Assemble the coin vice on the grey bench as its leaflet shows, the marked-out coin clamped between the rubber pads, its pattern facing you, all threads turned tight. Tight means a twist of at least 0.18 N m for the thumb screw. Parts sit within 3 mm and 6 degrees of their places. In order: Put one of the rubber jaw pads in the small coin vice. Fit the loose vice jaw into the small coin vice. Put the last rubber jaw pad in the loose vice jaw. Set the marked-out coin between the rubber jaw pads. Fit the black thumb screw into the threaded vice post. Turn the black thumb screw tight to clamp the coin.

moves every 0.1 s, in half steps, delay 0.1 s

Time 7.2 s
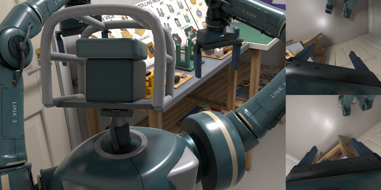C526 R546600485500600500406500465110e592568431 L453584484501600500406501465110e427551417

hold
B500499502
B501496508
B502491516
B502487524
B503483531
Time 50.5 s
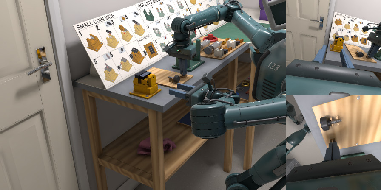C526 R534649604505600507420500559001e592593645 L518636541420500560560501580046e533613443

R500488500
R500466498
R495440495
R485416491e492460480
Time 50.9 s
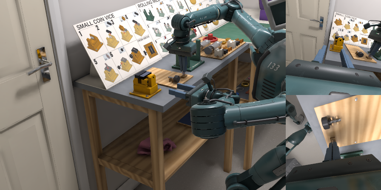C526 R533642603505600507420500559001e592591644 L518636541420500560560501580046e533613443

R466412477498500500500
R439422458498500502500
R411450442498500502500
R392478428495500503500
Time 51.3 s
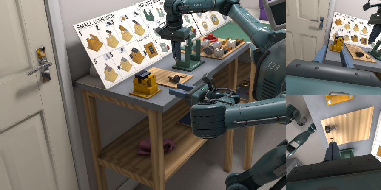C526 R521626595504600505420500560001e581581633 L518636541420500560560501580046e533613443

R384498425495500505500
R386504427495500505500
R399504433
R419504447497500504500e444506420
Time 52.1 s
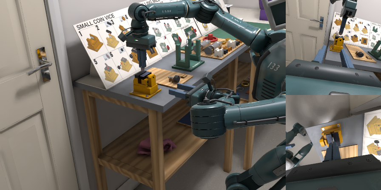C526 R490628575501600501420500559001e557582607 L518636541420500560560501580046e533613443

R500502500500500502500
hold
hold
hold
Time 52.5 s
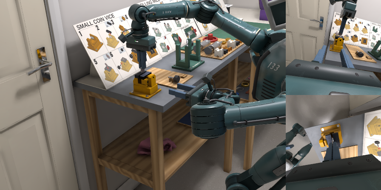C526 R490628575501600501420500559001e557582607 L518636541420500560560501580046e533613443

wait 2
R500502500
R500504500498502500500
R500506502
R500508502
R500510500
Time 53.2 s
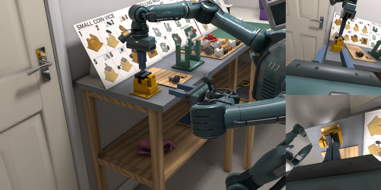C526 R490630575501600500420500560001e557582608 L518636541420500560560501580046e533613443

R500510500
R500510500
R500510500
R500508500
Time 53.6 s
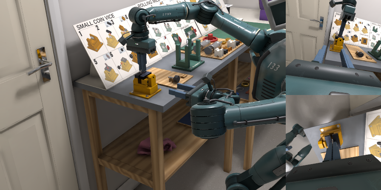C526 R490632575501600500420500560001e557583608 L518636541420500560560501580046e533613443

R500508500
R500510500
R500510500
R500506500
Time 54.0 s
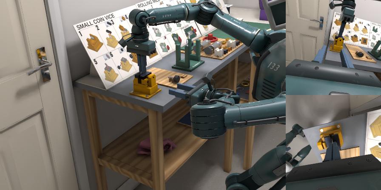C526 R490634575501600500420500560001e557584609 L518636541420500560560501580046e533613443

hold
R500502500
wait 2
R500502500500500500515 L510504512500498498500
L519506528501498496500
L533512551
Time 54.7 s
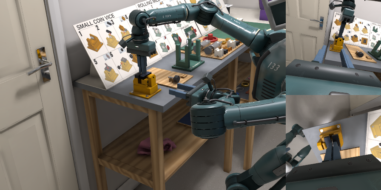C526 R490634575501600500420500560012e557584609 L520637543420500560560500580046e532614447

R500498500 L544516570
R500478500 L548518587
R500452498 L546522597e505530621
R505426495 L539522603e516526619
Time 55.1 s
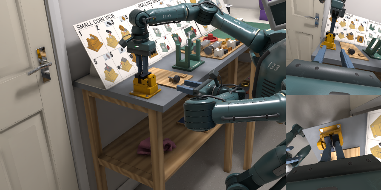C526 R490631575501600500420500560016e557582608 L529640559420501559559500580046e531621471

R509412494 L524522605
R507420495 L504520595
R503440496 L487518579
R500468500 L475514556
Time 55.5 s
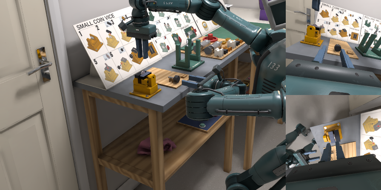C526 R491614574500600500420500560016e558577603 L532645581419501559559500581046e536626489

R500490500 L471510533
L481504515
hold
L498500500
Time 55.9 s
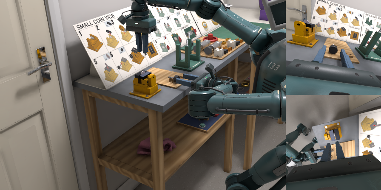C526 R491611574501600500420500560016e558576602 L528646587420501559559500580046e536626491

hold
hold
hold
hold
L493506505500500500496
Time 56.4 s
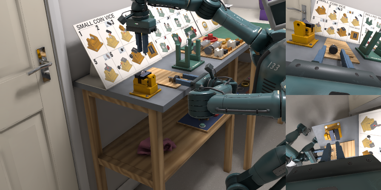C526 R491611574501600500420500560016e558576602 L528646587420501560560500580046e536626491

L486510511
L483510515
L483508513
L486504511
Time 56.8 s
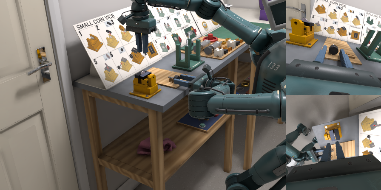C526 R491611574501600500420500560016e558576602 L525648589420501560560500580042e537627492

L490502508
L495500505
hold
hold
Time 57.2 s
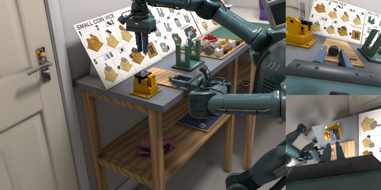C526 R491611574501600500420500560016e558576602 L523649591420501560560500580042e537627492

hold
L500500498500500500478
hold
L500500500
hold
